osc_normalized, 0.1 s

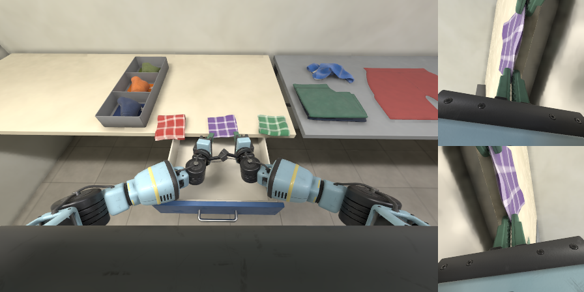R 622 -76 804, 96 16 -25, 25 -1 97, 5. L 613 33 805, 95 -23 -23, -23 1 -97, 5. Base. Head 0 54. Camera 162 0 1352, 59 0 -81, 0 -100 0

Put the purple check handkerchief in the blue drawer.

[-0.006, 0.000, 0.027, 0.000, 0.042, 0.000, 0.90, -0.006, 0.000, 0.027, 0.000, 0.042, 0.000, 0.93, 0.000, 0.000, 0.000, 0.000, 0.000]
